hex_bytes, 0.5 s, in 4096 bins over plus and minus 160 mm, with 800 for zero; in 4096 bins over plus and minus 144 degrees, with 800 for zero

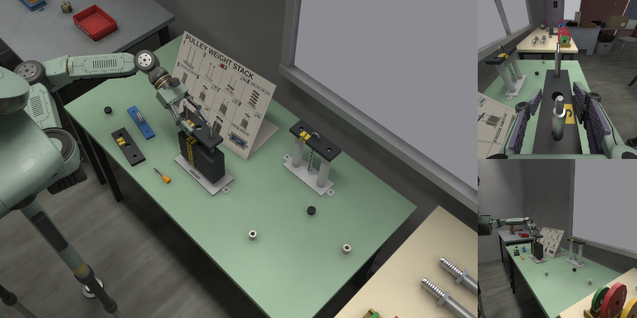R -147 1164 947, 62 42 -66, -73 -1 -69, 54. Base. Camera 1418, -1 82 57, 100 1 0

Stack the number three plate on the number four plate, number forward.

56A7F4932800800800A03800800800
